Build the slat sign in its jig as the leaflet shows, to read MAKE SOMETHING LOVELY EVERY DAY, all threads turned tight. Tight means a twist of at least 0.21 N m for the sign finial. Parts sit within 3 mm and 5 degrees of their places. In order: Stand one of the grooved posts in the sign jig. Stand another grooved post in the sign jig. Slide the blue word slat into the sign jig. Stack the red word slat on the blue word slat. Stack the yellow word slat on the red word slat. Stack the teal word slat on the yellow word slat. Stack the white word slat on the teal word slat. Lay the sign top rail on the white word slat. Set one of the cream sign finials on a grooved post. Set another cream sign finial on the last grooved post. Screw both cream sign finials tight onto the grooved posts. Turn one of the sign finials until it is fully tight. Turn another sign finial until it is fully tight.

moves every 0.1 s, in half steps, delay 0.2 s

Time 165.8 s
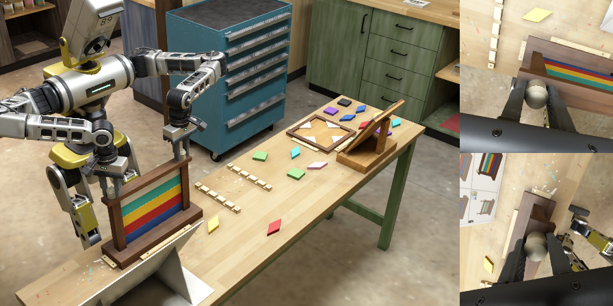C535 R411745547500600500402500520029e341675537 L460745597500600500434500425030e487692665

R500500500500554500500 L500500500500554500500
R500500500500556500500 L500500500500556500500
R502500500500558500500e504488504 L500500500500556500500
R502500500500554500500 L500500500500554500500
R500500498500542500500 L500500500500544500500
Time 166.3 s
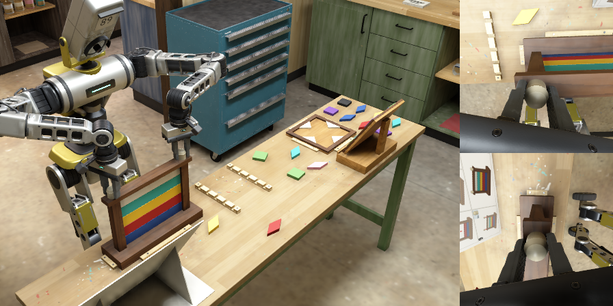C535 R411745547500600500415500553030e342675538 L460745597500600500412500453030e487693665

R500500498500528500500 L500500500500528500500
R500500500500516500500 L500500500500514500500
R500500500 L500500500500506500500
hold
hold
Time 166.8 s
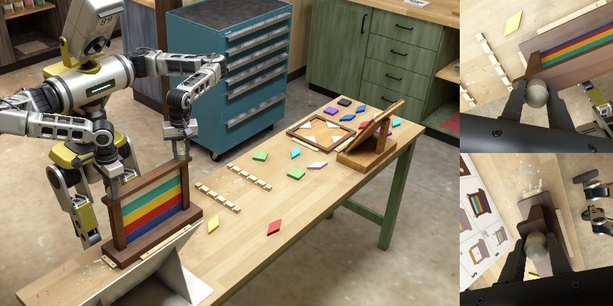C535 R412745547500600500437500578029e342673538 L460745597500600500401500484029e487694664

R500500500500502500521 L500500500500502500521
hold
hold
hold
hold
